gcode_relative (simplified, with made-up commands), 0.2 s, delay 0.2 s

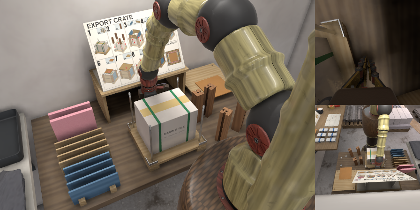R 691 -222 36, 11 -5 -99, 89 -44 12, 3. Base. Camera -40 346 917, 57 -48 -67, -67 -75 -3

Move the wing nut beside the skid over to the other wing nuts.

G91 G1 X-4.8 Y2.6 Z38.8 A0.0 B0.0 C0.0 S0.0
